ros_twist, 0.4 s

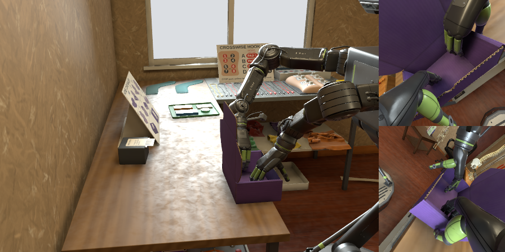R 492 -101 792, 12 1 -99, -2 100 0, 39, tips 15 24 124, 21 78 125, 4 79 125, -13 74 121, -28 69 109. L 420 49 789, -20 1 -98, -98 5 20, 96, tips 15 13 123, 21 -105 124, 4 -106 125, -13 -107 121, -28 -104 102. Base. Camera 802 1171 1447, -8 -93 -36, -100 9 -2

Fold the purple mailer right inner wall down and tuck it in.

right_twist: {linear: {x: 0.001, y: -0.014, z: 0.001}, angular: {x: 0.00, y: -0.17, z: -0.01}}
right_gripper: {position: 0.034}
right_thumb: {thumb_x: 0.000, thumb_y: 0.008, thumb_z: 0.000}
right_index: {index_x: 0.000, index_y: 0.000, index_z: 0.000}
right_middle: {middle_x: 0.000, middle_y: 0.000, middle_z: 0.000}
right_ring: {ring_x: 0.000, ring_y: 0.000, ring_z: 0.000}
right_little: {little_x: 0.000, little_y: -0.005, little_z: -0.001}
left_twist: {linear: {x: 0.000, y: 0.000, z: 0.000}, angular: {x: 0.00, y: 0.00, z: 0.00}}
left_gripper: {position: 0.096}
left_thumb: {thumb_x: 0.000, thumb_y: 0.000, thumb_z: 0.000}
left_index: {index_x: 0.000, index_y: 0.000, index_z: 0.000}
left_middle: {middle_x: 0.000, middle_y: 0.000, middle_z: 0.000}
left_ring: {ring_x: 0.000, ring_y: 0.000, ring_z: 0.000}
left_little: {little_x: 0.000, little_y: 0.000, little_z: 0.000}
cmd_vel: {linear: {x: 0.000, y: 0.000}, angular: {z: 0.000}}
